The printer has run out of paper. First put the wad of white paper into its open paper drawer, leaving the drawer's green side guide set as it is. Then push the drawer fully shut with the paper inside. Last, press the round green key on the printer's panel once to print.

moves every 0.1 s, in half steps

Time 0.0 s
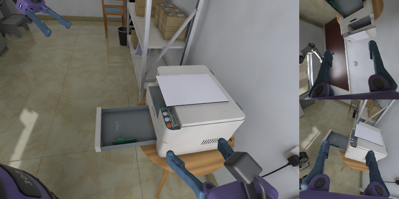C545 R531571288477543587596496527100e532610190 L423563397577559478520510597100e333579366

hold
L510504498504502499500
L523512494510504498493
L541524489518504499500
L559532486528506497496
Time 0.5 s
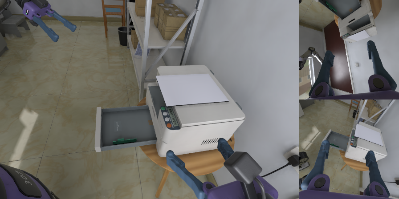C545 R531571288477543587596496527100e532610190 L430567395577561482523500597090e335580366

L570538484532510497500
L572538484534510498495
L572538484536510498500
L572536484536510496495
L572538484536510496500
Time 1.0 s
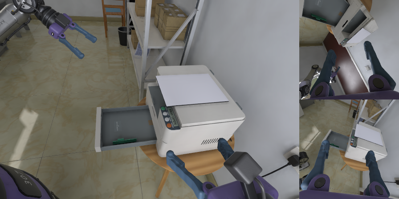C545 R531571288477543587596496527100e532609190 L450577391577563495532468589079e344585368

L570538484536510496496
L568536485536510496500
L568536485536510496495
L568536485534510496500
L568536485534510496496
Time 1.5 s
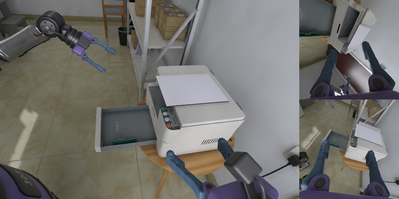C545 R531571288477543587596496527100e532609190 L470588387579561508539439569067e355590368

L568536485536508498500
L568534485536508498495
L570534484536510496500
L570536484536510496495
L572538484536510496500
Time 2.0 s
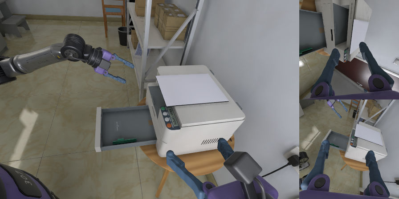C545 R531571288477543587596496527100e532609190 L490598383582554521543419541056e368595367

L572538484534510496496
L572538484534508496500
L570536484534508496500
L559530486528508497500
L541522491518504499500
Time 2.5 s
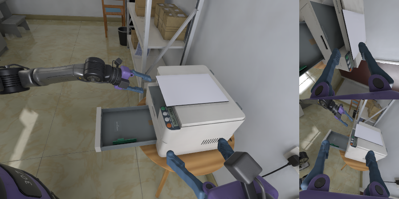C545 R531571288477543587596496527100e532609190 L508607379585545528543410512052e382600362

L522514496510502500500
L508506499504502499497
hold
hold
hold
hold
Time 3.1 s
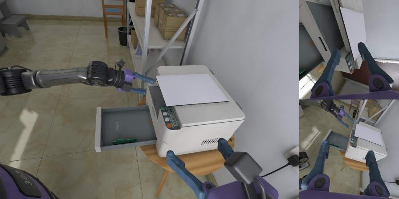C545 R531571288477543587596496527100e532610190 L510608378585543529543410508049e384601361

L515510506501498496497
L532520511501498492492
L549528514502500489500
L560528519502500488500
L560522519503500491500
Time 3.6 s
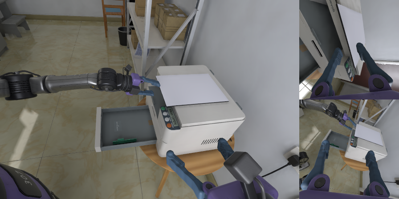C545 R531571288477543587596496527100e532609190 L520613382588536529536407508041e392603357

L554514518501500494500
L543508515
L534504511
L519500505
hold
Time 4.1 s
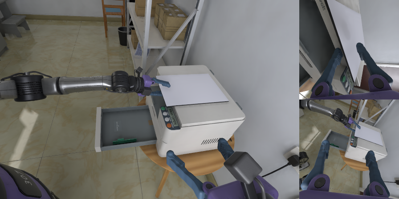C545 R531571288477543587596496527100e532609190 L531615385589534529533406507041e403599354

hold
L500500502500500500460
hold
hold
hold
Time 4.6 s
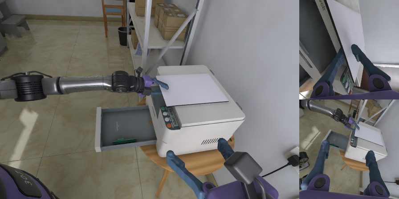C545 R531571288477543587596496527100e532610190 L531615385589534529533406507005e403599354

hold
hold
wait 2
L498490498499500506500
L494474499498500514500
L492452499498500523500
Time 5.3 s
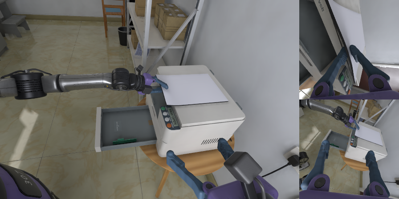C545 R531571288477543587596496527100e532610190 L530613385588538530538408508005e403596355

L489434498495500529500
L489418498493500532500
L492408499493500532500
L496404501496500525500
L498398502497500517500
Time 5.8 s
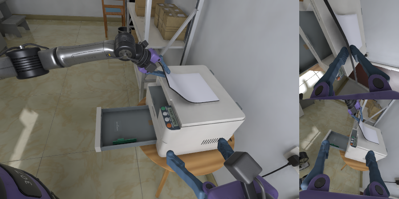C545 R531571288477543587596496527100e532610190 L528590385575561527560421512005e409575360

L501398506498500511500
L503396508499500506500e532434485
L505396505
L507398505500500502500
L505396507
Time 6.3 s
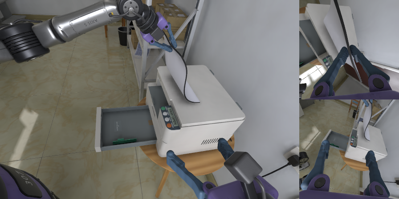C545 R531571288477543587596496527100e533610190 L529562387571566526565425513005e417556355

L501402508501498504500
L486420502498498511500
L469446497495500521500
L453480496495500529500
L443506489495500533500
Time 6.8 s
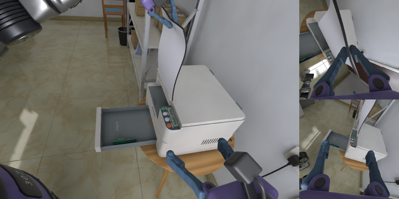C545 R531571288477543587596496527100e533610190 L523545387561576524575435515005e423537345

L439520488493500534500
L439522488494500535500
L440526490494500535500
L445536489494498535500
L463562494495498529500
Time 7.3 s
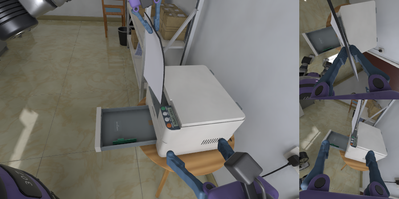C545 R531571288477543587596496527100e532610190 L507551383534592519591463518005e422535346

L483584497495500521500
L498598502496500515500
L509600503498500511500
L512602500500500510500
L512600500499500508500
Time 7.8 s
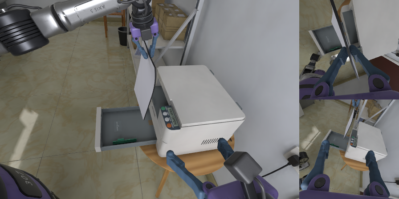C545 R531571288477543587596496527100e533610190 L507577383520597516595477519005e424548348

L512596502497500509500
L511586502497500509500
L508562499
L504540499501500504500
L500518502
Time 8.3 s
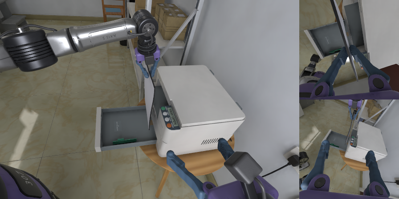C545 R531571288477543587596496527100e533610190 L510598384515598515596482520005e429556343

hold
hold
hold
hold
hold
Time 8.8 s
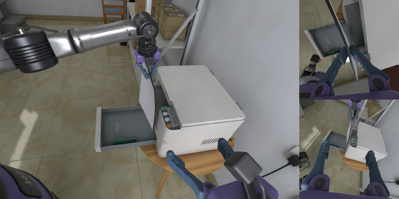C545 R531571288477543587596496527100e532610190 L510599384515598515596483520005e429556343

hold
hold
hold
hold
hold
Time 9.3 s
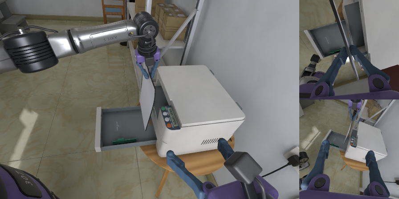C545 R531571288477543587596496527100e532610190 L510599384515598515596483520005e429556343

hold
hold
hold
hold
hold
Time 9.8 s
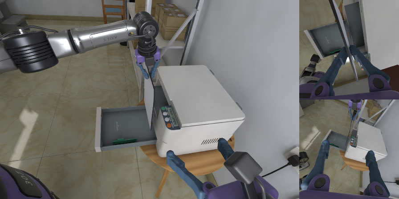C545 R531571288477543587596496527100e532610190 L510599384515598515596483520005e429556343

hold
hold
hold
hold
hold
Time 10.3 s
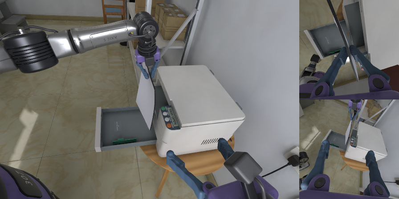C545 R531571288477543587596496527100e532610190 L510599384515598515596483520005e429556343

hold
hold
hold
hold
hold
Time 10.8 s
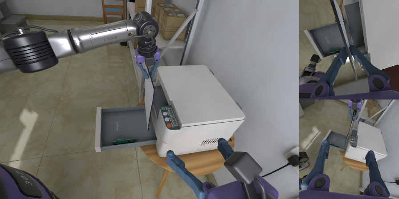C545 R531571288477543587596496527100e532610190 L510599384515598515596483520005e429556343

hold
hold
hold
hold
hold
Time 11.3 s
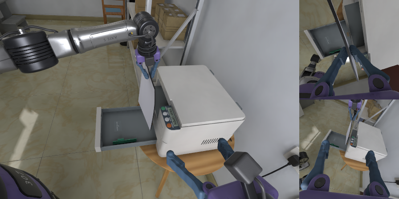C545 R531571288477543587596496527100e532610190 L510599384515598515596483520005e429556343

hold
hold
hold
hold
hold
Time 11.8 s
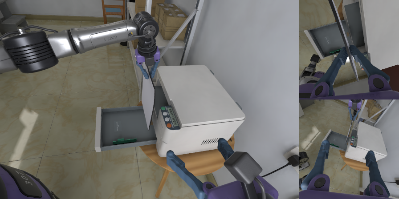C545 R531571288477543587596496527100e532610190 L510599384515598515596483520005e429556343

hold
hold
hold
hold
hold
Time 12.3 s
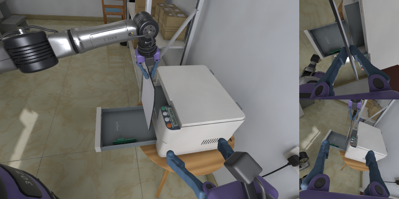C545 R531571288477543587596496527100e532610190 L510599384515598515596483520005e429556343

hold
hold
hold
hold
hold
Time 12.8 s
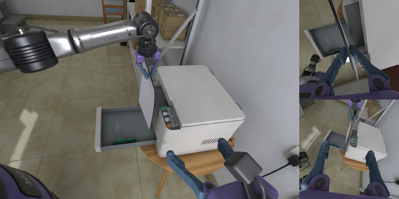C545 R531571288477543587596496527100e532610190 L510599384515598515596483520005e429556343

hold
hold
hold
hold
hold
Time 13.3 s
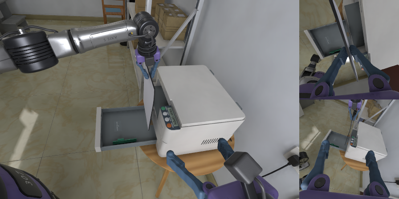C545 R531571288477543587596496527100e532610190 L510599384515598515596483520005e429556343

hold
hold
Le498510502
Le500514502
L500502498e500516498
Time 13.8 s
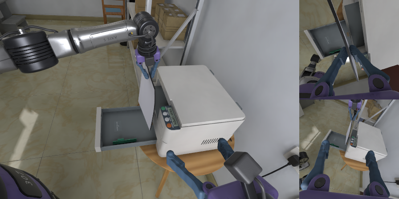C545 R531571288477543587596496527100e532610190 L510599384515598515596483520005e429556343

L498514500496500503500
L498526500492500503500
L500526500494502503500e526482459
L498524498496502503500e523482458
L496514499e514490475
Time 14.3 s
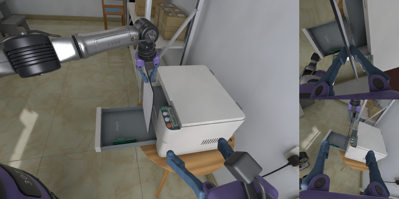C545 R531571288477543587596496527100e532609190 L509605384513599510597485520005e435555335

Le503496491
hold
hold
L498500498498500500500
hold
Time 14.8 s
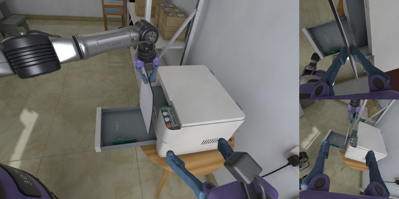C545 R531571288477543587596496527100e532609190 L509606384513599509597486520005e435554334

hold
hold
L500498498
hold
hold
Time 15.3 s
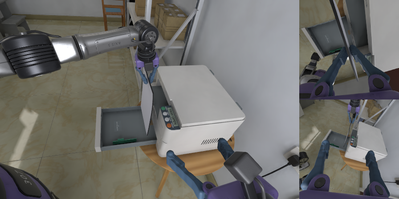C545 R531571288477543587596496527100e532609190 L509606384513599509597486520005e435554334

hold
hold
hold
hold
hold
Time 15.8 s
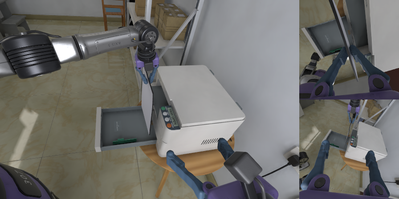C545 R531571288477543587596496527100e532609190 L509606384513599509597486520005e435554334

hold
hold
hold
hold
hold
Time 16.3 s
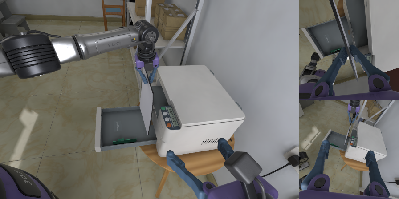C545 R531571288477543587596496527100e532609190 L509606384513599509597486520005e435554334

hold
hold
hold
hold
hold
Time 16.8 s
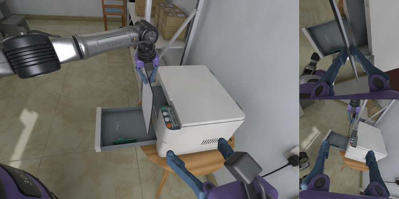C545 R531571288477543587596496527100e532609190 L509606384513599509597486520005e435554334

hold
hold
hold
hold
hold
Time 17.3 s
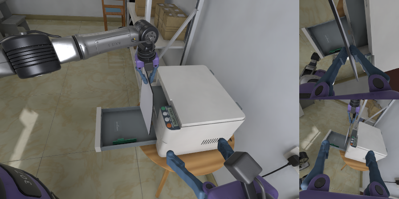C545 R531571288477543587596496527100e532609190 L509606384513599509597486520005e435554334

hold
hold
hold
hold
hold
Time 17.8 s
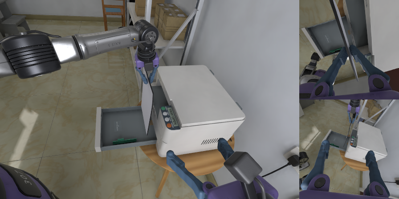C545 R531571288477543587596496527100e532609190 L509606384513599509597486520005e435554334

hold
hold
hold
hold
hold
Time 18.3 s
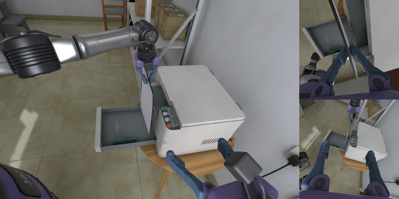C545 R531571288477543587596496527100e532609190 L509606384513599509597486520005e435554334

hold
hold
hold
hold
hold
